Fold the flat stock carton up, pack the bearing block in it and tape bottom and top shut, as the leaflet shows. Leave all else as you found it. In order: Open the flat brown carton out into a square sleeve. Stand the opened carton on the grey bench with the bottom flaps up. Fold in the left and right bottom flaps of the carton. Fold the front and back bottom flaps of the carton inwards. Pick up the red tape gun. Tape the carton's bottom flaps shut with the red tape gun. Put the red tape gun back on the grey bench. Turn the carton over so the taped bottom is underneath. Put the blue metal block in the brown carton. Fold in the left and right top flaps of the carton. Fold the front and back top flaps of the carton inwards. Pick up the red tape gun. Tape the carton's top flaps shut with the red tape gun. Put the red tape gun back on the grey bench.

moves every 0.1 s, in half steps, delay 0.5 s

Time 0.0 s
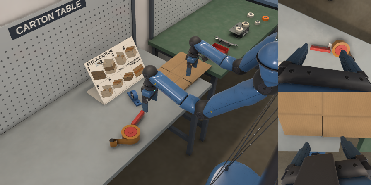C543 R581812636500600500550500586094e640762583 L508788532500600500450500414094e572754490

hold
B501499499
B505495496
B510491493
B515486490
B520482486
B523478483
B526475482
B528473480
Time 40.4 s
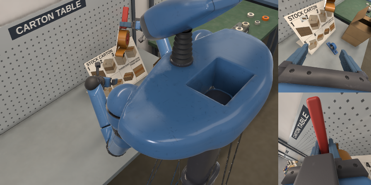C543 R465729651403500522518559579026e542748563 L450762558518558580597500478094e469772451

hold
B501497497
B503488486
B507476471
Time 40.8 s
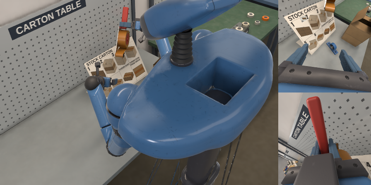C543 R465729651403500522518559579026e541748562 L449762558518558580597500478094e469772451

B510464457
B512454446
B513446437
B514442431
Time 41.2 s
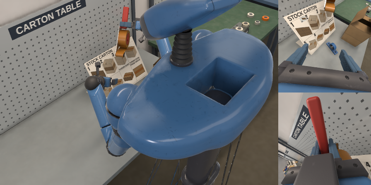C543 R468728653403500524520559578026e544748564 L452762560520557579597500476094e470772454

B513441430
B513442431
B512447436
B511454445
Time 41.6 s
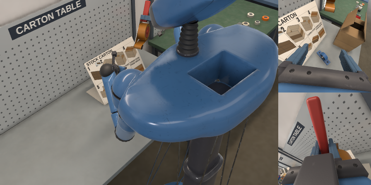C543 R513729680408500539532559574026e574748579 L482763591532558575592500461094e482772482

B509463456
B508474468
B504488483
hold
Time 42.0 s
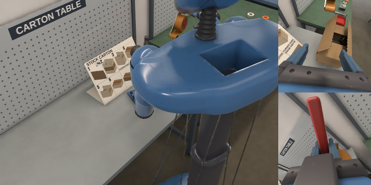C543 R578729702418500557546559566026e615748591 L529763622547558567582500442094e506772515

hold
hold
hold
hold
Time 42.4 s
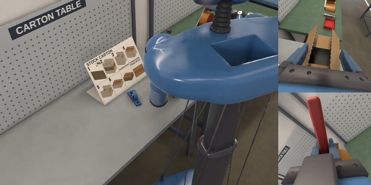C543 R611730708424500565552560561026e636748593 L554763633553559561576500435094e519772529

hold
hold
hold
hold
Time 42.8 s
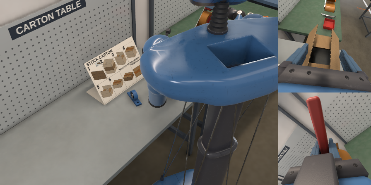C543 R607728706424500565553559561026e635748593 L551762631554557562576500435094e518772528

R496502494
R498538495497500503500 L498504499
R496578494494500506500 L499508504
R494596494493500508500 L498510506
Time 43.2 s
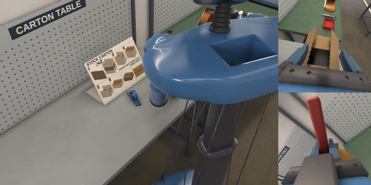C543 R609729707424500565553559561026e635748593 L552763633553558562576500435094e519772529

R490596492492500506500 L496510505
R489592490492500506500 L495514502
R487586489491500507500 L496518501500500500494
R489574488490500509500 L499534497
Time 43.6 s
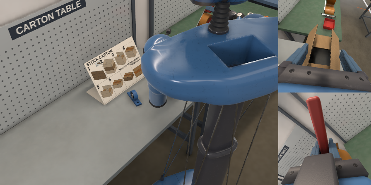C543 R608738706424500565551561560026e634751591 L551763632553558562576500435094e518772528

R490560486489500509500 L503550497497500503474
R491550489489500509500 L506554496491500507500
R493544491489500509500 L508552494485500512460
R493536491491500507500 L506552496476500519500
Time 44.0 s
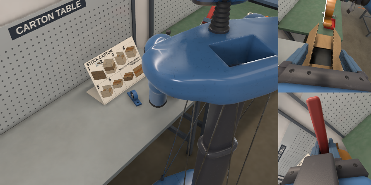C543 R605761704424500565548568556026e633754588 L550767634553558562576500435094e518772528

R491526489494500504500 L503550499471500524484
R491516489497500503500 L502546501472500524500
R489506488 L502542501476500519500
R488500487 L501536498483500511500
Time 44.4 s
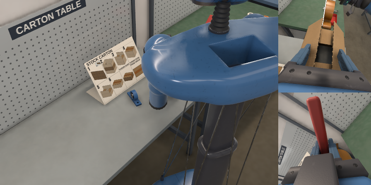C543 R604771702424500565544574551026e632755587 L552777633550564558576500435067e519773526

R488498487 L501532498492500506500
R484496484 L499524497
R483490483
R484484486
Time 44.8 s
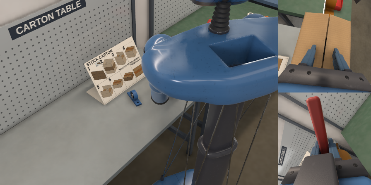C543 R602776700424500565542577549026e631758585 L552786633539581545576501434050e522769533

R484472490
R487464495
R491462497
R492464497
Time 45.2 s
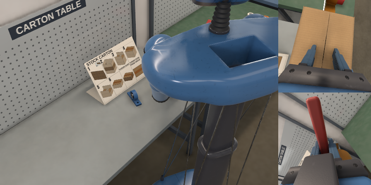C543 R600774697425500566544574551026e629761581 L552787633537582543576500434050e523768534

R491464497494498506500
R489466496497498503500
R486466493499500502500
R482468485500500500500
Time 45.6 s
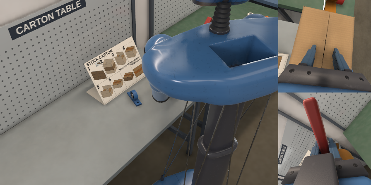C543 R599767696425500566545574551027e629763579 L552787633537582543576500434050e523768534

R477472479504500495500
R477474479512500489500
R476478477515500488500
R478488478515500488500
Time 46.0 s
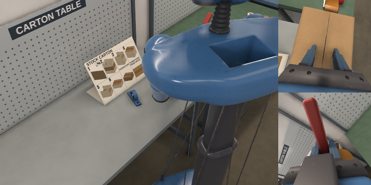C543 R598759695425500566545572552027e628764578 L552787633537582543576500434050e522768534

R479494480515498488500
R474494476514498490500
R470494471512500489500
R467494467512500489500
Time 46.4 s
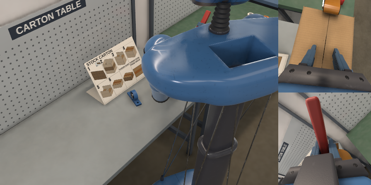C543 R592754689425500566551563558026e626767573 L552787633537582543576500434050e522768534

R463494466512500489500
R462494463513500488500
R459494460512500489500
R457496460512498489500
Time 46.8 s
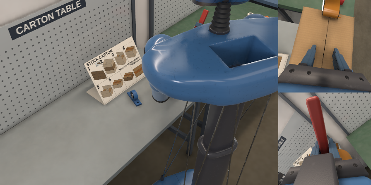C543 R588750683425500566555553564026e624770569 L552787633537582543576500434050e522768534

R455496459512498489500
R456498457512500489500
R456498457512500489500
R459494460513500486500 L498524499
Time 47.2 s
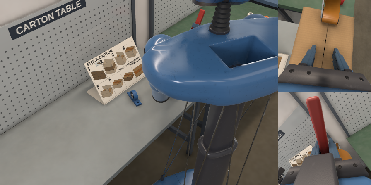C543 R582747676425500566559543568026e621773562 L552787633537582543576500434050e523768534

R462494463513500488500 L498520499497500503503
R471496473512498489500 L493498495498500499500
R481500483509498493500 L485476495500502494507
R485502488506500494500 L463464508506504483500
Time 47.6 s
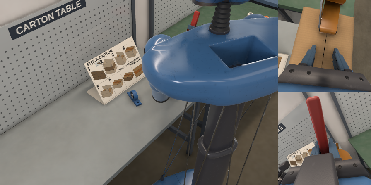C543 R572744665425500566562532572026e618776555 L552787633537582544575500434050e523768534

R489502490506500494500 L444470521508506471511
R489502488507500492500 L429484526507508462500
R491502490506500494500 L424490531506508458503
R490504492506500494500 L426494531504508457500
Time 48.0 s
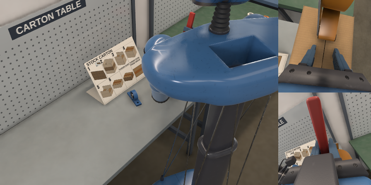C543 R567742659424499565563524574026e617778550 L551785633539581543575499434051e522769534

R491504490506500494500 L433500528505510455500
R488504487506500494500 L458514517509510450500
R485502482507500492500 L485530507509510450500
R480502478510500491500 L497538501506508460500
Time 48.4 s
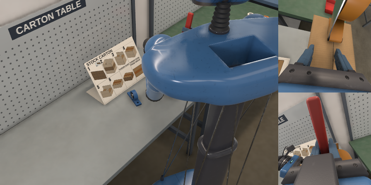C543 R565741657424499566564519574026e616778548 L537780638561565544569483430065e511767537

R478502478510500491500 L501536498504506472500
R478502478510500491500 L503536499503502486500
R480502478510500491500 L502534501
R488504487 L500524500
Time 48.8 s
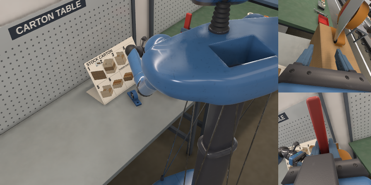C543 R562740654425500566565514575026e616779546 L527784642584537541553464423065e501762542

hold
hold
L500524500
R497506503501500496500
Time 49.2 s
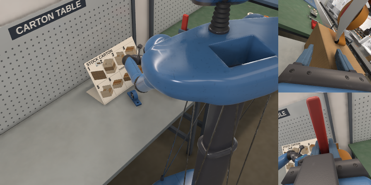C543 R557739649425499566566505575026e615780542 L527789642589523539545459421066e499758545

R484506486507500492500
R468504470513500488500
R461506461513498486500
R459508460513498486500
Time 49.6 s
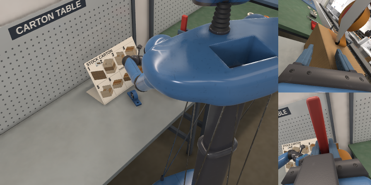C543 R557739648425499566566505575026e615780542 L527789642589522540545458421066e499758545

R458508462513500486500
R458508462513500486500
R459510460513500488500
R459510460513498488500
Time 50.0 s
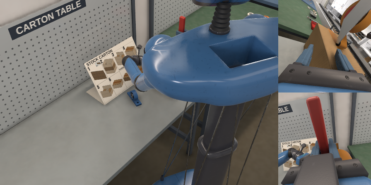C543 R552738641425499566566495575026e615780538 L527789642589521540545458421066e499758546

R459514460513498488500
R458516462513500488500
R458520462511500487500
R458520462510498489500
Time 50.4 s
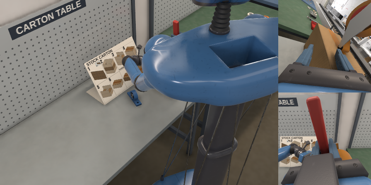C543 R542738630425499566564478573026e615781532 L527789642589521540545458421066e499758545

R461522461510498489500
R461522461508500490500
R458522462508500490500
R458522462508498490500
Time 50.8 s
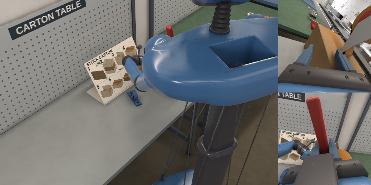C543 R535739622425499566562464570026e617781527 L527789642589521540545458421066e499758545

R458522462508498490500
R460522463508500490500
R462520463507500492500
R463518466506498494500
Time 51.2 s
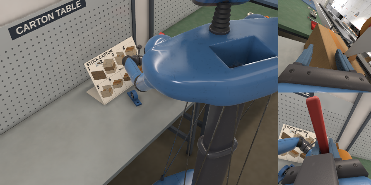C543 R526741611425499566557448564026e619782525 L527789642589521540545458421066e499758545

R468516470504498495500
R471516475504500495500
R472516476504500495500
R472514476504498495500
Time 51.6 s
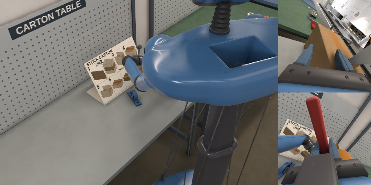C543 R519744603425499566552438559026e620782524 L527789642589521540545458421066e499758545

R474512478504498495500
R475508481503500497500
R477504481503500497500
R479502482506500494500
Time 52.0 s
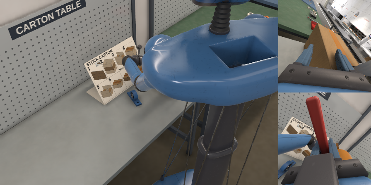C543 R513746596425499566548431554026e620781524 L527789642589521540545458421066e499758545

R479508482509500493500
R481512483508500494500
R486518487506498496500
R490522492504498495500
